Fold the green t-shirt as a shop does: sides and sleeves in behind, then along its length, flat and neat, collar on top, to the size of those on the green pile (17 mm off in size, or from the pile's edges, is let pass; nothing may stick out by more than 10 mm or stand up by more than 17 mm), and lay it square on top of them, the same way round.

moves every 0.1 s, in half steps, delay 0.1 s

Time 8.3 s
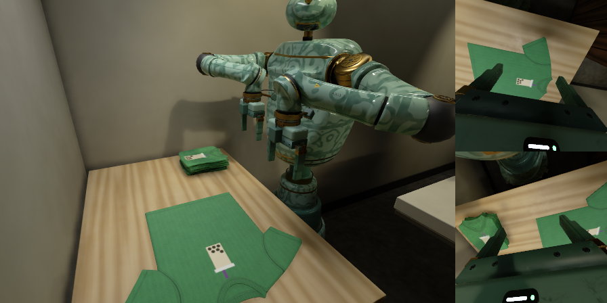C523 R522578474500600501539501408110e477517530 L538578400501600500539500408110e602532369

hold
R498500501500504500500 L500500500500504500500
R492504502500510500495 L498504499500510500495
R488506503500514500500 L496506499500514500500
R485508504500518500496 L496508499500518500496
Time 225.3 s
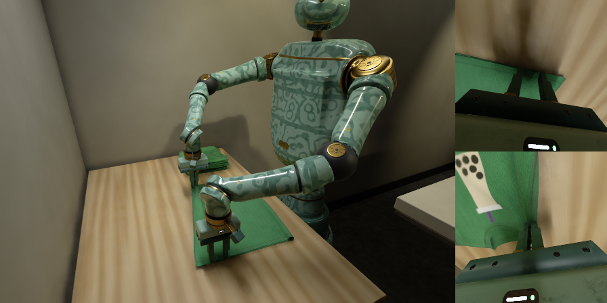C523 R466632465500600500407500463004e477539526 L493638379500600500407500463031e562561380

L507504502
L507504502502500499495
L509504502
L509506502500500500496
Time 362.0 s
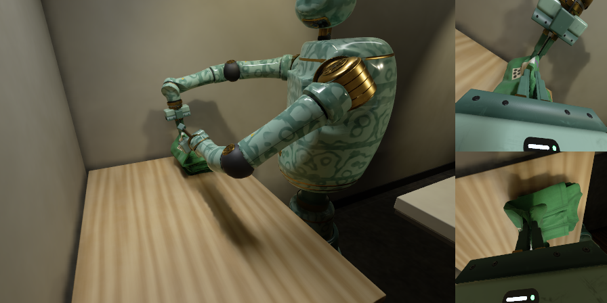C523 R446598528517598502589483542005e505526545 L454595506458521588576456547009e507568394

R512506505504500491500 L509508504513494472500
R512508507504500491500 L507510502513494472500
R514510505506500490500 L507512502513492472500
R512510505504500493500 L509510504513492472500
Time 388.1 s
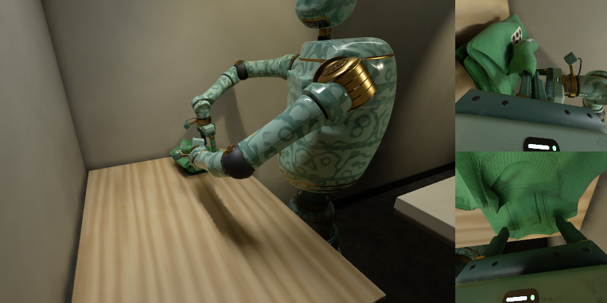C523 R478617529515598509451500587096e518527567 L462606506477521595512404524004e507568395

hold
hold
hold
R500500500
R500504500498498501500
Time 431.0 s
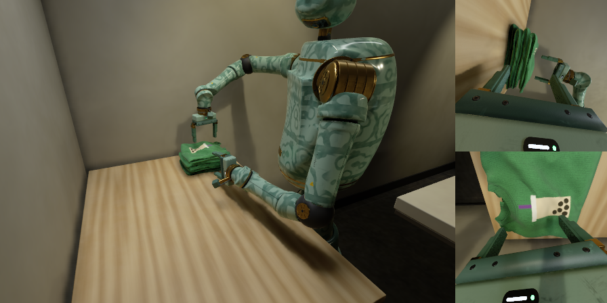C523 R472606537500600500418500443107e525519576 L486615484446513583493401511082e554595378

R498458486500518500500
R499466488502514499500
R500480492
R499492496500502500500
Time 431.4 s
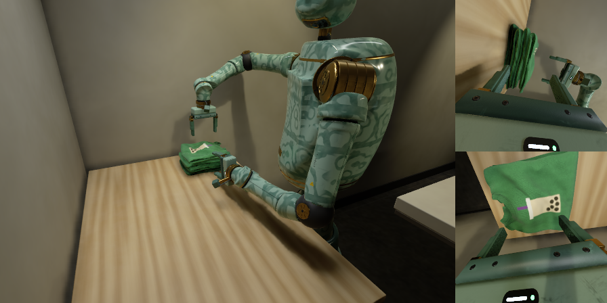C523 R471598534500600501411500454107e525516575 L486615484446513583493401511082e554595378

hold
hold
R500502492499500498500
R497506482499502498495
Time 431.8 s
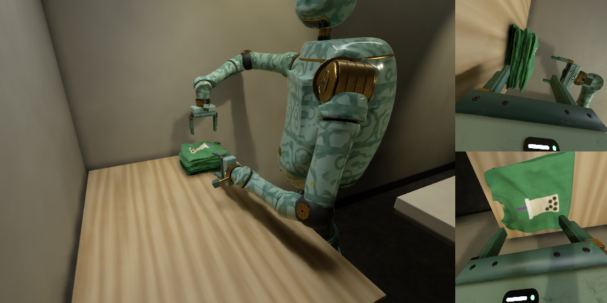C523 R471597534500600501411500454107e525516575 L486615484446513583493401511082e554595378

R494512470
R493516467501502498491
R493520465
R493524465501502498487
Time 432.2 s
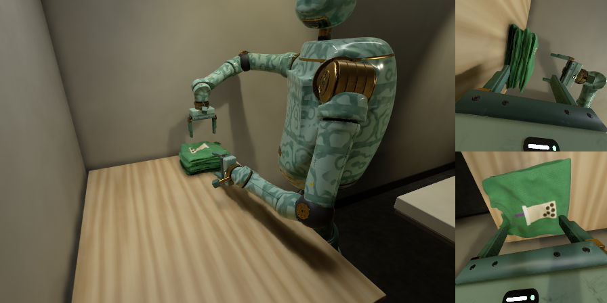C523 R470600529501600501411502455107e521517572 L486615484446513583493401511082e554595378

R494528469499502498500
R495530474499502498500
R497530480501502498500
R498530486501502498496
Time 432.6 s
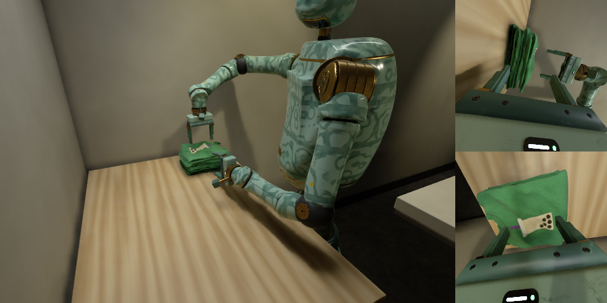C523 R469605523503600501410504456094e516521566 L486615484446513583493401511082e554595378

R499526490
R501518496
R501508498500500500500
hold
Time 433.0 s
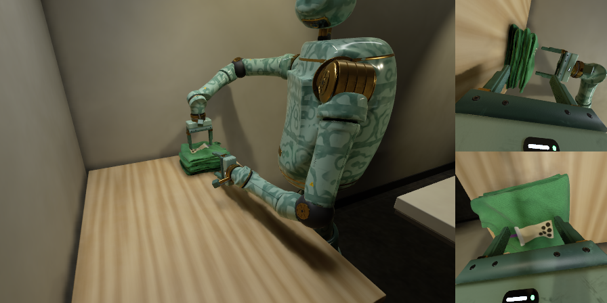C523 R468611520505600502410505457090e514524563 L486615484446513583493401511082e554595378

R500500500
hold
hold
R502504499
R502508499
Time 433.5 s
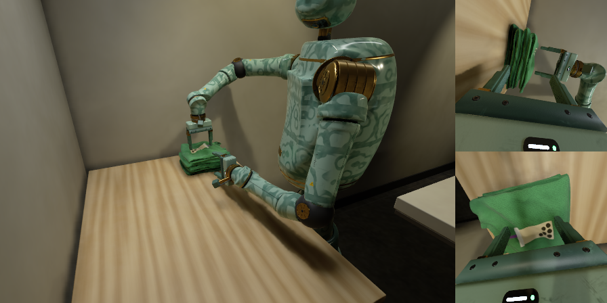C523 R468611520505600502410505457090e514524563 L486615484446513583493401511082e554595378

R500512500
R500512500
R500512500
R500510500
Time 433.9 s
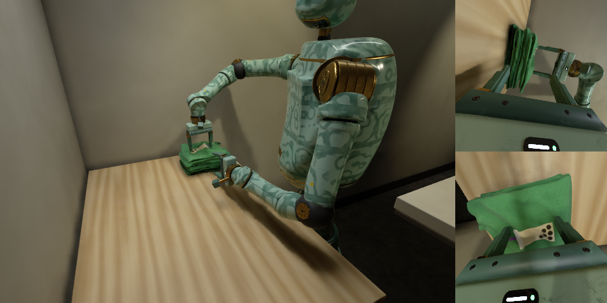C523 R468614520505600502410505457090e514526563 L486615484446513583493401511082e554595378

R502510499
R502510499
R500512500
R500510500
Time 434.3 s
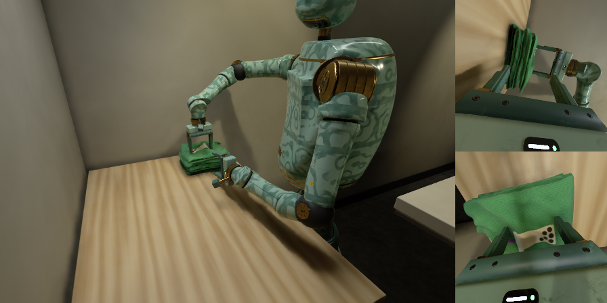C523 R469616520505600502410505457090e514528562 L486615484446513583493401511082e554595378

R500508500
R500506500
R502506499
R502506499
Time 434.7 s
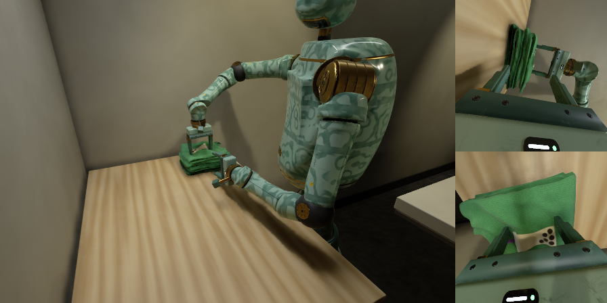C523 R468618520505600502410505457090e514528562 L486615484446513583493401511082e554595378

R502504499
R500504500
R500504500
R500504500
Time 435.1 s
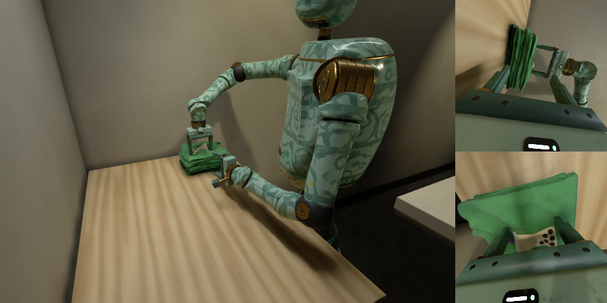C523 R468619520505600502410505457090e514529561 L486615484446513583493401511082e554595378

R502504499
hold
R500502500
R500504500
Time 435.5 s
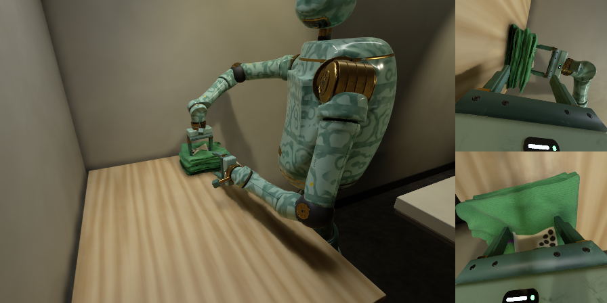C523 R469620520505600502410505457090e514530561 L486615484446513583493401511082e554595378

hold
R500504500
R500504500
hold
